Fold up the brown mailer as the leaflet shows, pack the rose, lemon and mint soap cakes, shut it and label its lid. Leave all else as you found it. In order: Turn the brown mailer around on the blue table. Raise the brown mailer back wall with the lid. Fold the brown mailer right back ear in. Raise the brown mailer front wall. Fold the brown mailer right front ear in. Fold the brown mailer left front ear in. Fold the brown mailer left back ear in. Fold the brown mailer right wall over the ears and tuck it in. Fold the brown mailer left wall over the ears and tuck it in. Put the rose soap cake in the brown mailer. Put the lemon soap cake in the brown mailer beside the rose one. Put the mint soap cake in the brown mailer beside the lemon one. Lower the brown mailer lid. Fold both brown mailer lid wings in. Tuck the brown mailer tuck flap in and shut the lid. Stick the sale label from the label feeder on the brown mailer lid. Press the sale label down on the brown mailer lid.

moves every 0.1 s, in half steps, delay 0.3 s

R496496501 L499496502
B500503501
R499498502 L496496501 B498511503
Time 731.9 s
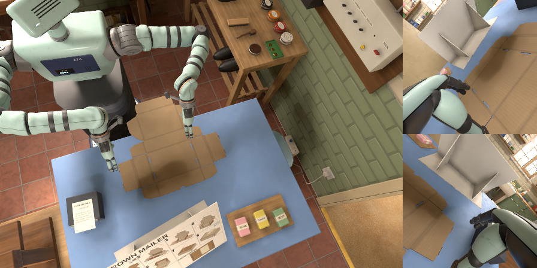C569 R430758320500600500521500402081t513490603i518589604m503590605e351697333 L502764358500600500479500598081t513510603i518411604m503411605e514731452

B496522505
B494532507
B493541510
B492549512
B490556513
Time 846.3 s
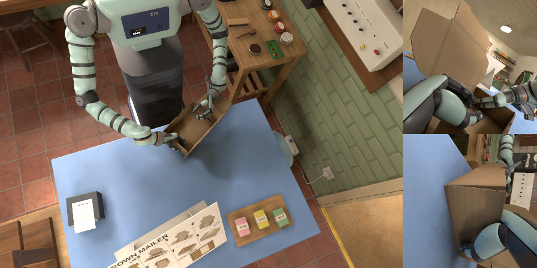C569 R495788340552571452570496571005t511530603i518547604m504548604e397754382 L513776378414521453456518588014t513474604i518448605m504447605e544769492

R498490501518502512500t507532482i498479489m500489495 L576472535492514477500t500503500i500497500m500497500
R490492507510508507500 L590478545486520471500t500504500i500496500m500496500
R477494515502512501500t508531482 L586484548482526466500t500503500i500497500
R466496520500518500500 L573490544480530460500t500506500i500494500m500494500
R460498522500522500500 L558496538482532457500t500503500i500498500m500497500
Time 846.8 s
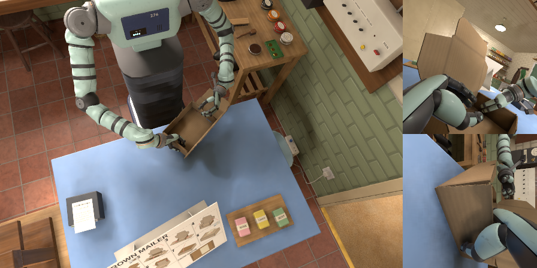C569 R495788340543582462571495570003t510532603i518547604m504549604e398749377 L525770383414529458465526590020t513477604i518445605m504445605e552763496

R455500523500524500500 L553500535481532455500t500507500i500493500m500493500
R453498526500526500500 L553502535481532455500t500503500i500498500m500498500
R452498528501528498500 L549506534481532455500t500507500i500493500m500493500
R452498528499528498500 L541510534481532455500t500502500i500498500m500498500
R455498525500526500500 L530520531481530455500t500507500i500493500m500493500
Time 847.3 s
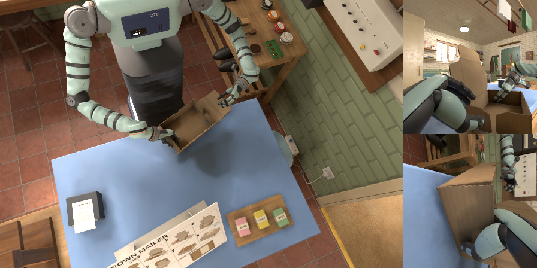C569 R484788345534582454584496554003t510532603i517547604m504549604e384753383 L544769394421556474506548587034t512484604i518437605m504437605e561757495

R458498522500524500500 L520528528481530455500t500502500i500498500m500498500
R466500518500518500500 L513534525484532457500t500507500i500493500m500494500
R473498514498514501500t506524489i499483492m500491496 L507540525484532457500t500502500i500498500m500498500
R484498509491508498500t502509497i500494498m500497499 L505542524481530455500t500507500i500494500m500493500
R493496506484500496500t500499500i500501500m500501500 L502540522484528459500t500510500i500490500m500490500
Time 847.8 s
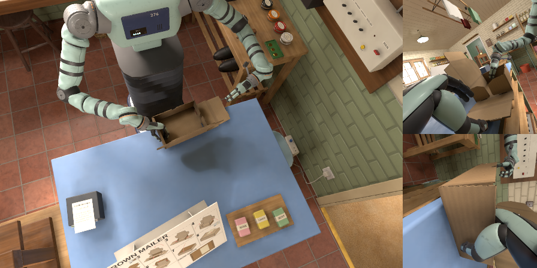C569 R472788352522582447595495532003t510532603i517547604m504549604e373758394 L554776403444581481551551570046t512490604i518431605m504431605e566752493

R497486505494498500500i499501500 L502522514490518474500
R497472505507500504500i499500500 L500504506
R497446505519500507500
R500422506526500509500t500498500i500503500m500503500
R512422513532500512500t502489500i500511500m500510500
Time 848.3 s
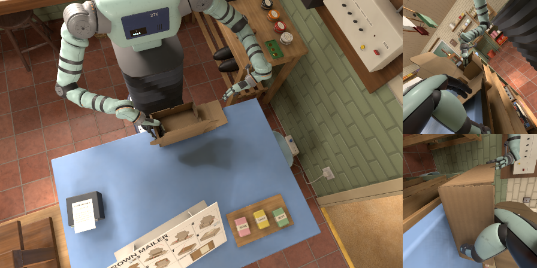C569 R469786354521579442596496528007t509529603i518549605m503550604e371759396 L556786408468593480579538549069t512501604i518419606m504420605e565753494

R529438521537500512500t503493501i500506500m500506500
R550466531541500513500t502492501i500508500m500508500
R565494540541502513500t501497501m500503501
R560524535534502511500t501492501i500509501m500508501
R545550527527500509500t501491500i500508500m500508500
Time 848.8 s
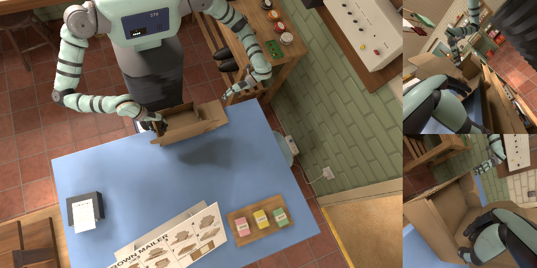C569 R473770358512593466596498527022t511522604i517556605m503558604e381747379 L556786408468593480579537549071t512502604i518419606m504419605e565753494

R521568517516500504500m500506500e531534522
R504574505
R496546501
R496514501i500501500
hold
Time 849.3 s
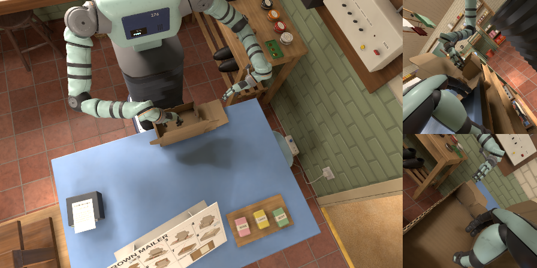C569 R485782366503600491597500526042t513512604i517566605m503568605e393752380 L556786408468593480579537549071t512502604i518419606m504419605e565753494

hold
hold
hold
R494496502
L495496504
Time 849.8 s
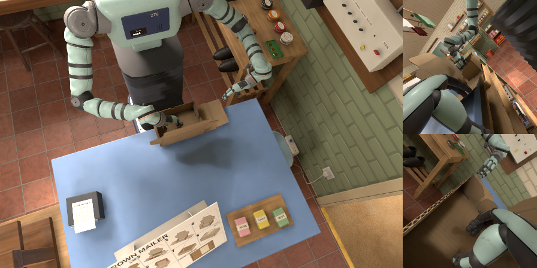C569 R485786366503599490597499526044t513511604i517567605m503568605e392753381 L556786408468593480579537549071t512502604i518419606m504419605e565753494

R494496502
R496496501 L499496502
L499496502
R498498501
R499502502 L498510501497500503500t501499500i500501500m500501500
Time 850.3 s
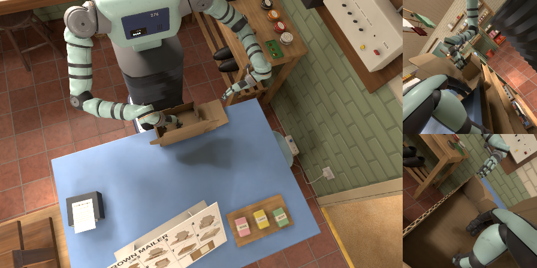C569 R485786366503599490597499526044t513511604i517567605m503568605e392752381 L556786408468593480579537549071t512502604i518419606m504419605e565753494

R502516508 L498540501491500513500
R505524509 L498564501486500523500t500499500i500499500
R502522506 L498572501484500525500t500499500i500501500m500501500
R499516502 L489562497488500522500
L473540491491500513500
Ri501502501 L465514487493500506500
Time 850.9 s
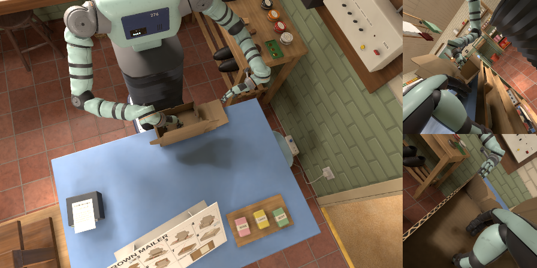C569 R486790367504599490597499526044t513510604i517567605m503568605e393754382 L556796408457586473573551545070t513501604i518419606m504420605e559760490

Rt501502501i502502501 L468490488497500503500
L474470491
Rt502502501 L484456494501500502500
Ri502502501 L495448495501502502500
L505446488500504500500
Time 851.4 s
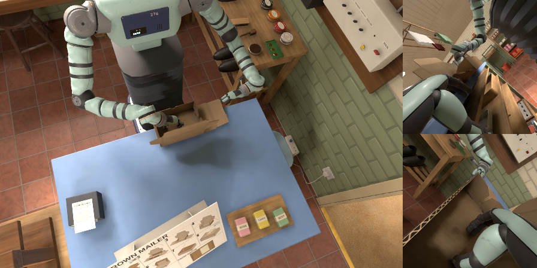C569 R486790367504599490597499526044t512510604i517566605m503568605e393754382 L548802406448579467567561541068t513501604i518421606m504420605e554764488

Ri502503501 L508446477498506501500
Rt502502500 L501446466499506502500
L499450452499506504500
Rt501503500i502504500 L504460434499506502500m500500501
L505466422498504501500
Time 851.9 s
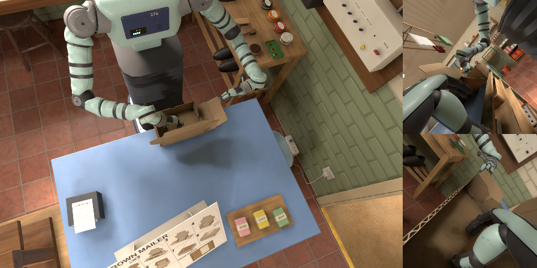C569 R486790367504599490597499525044t512510605i517566606m503568605e393754382 L548788402447579469568562539067t513501604i518421606m504421605e560760486

Ri502504500 L496464418499504502500
L477458427499504504500m499498500
L443452445497502505500
Rt501503500 L430456466495502505500
Ri501504501 L459476487m500498499
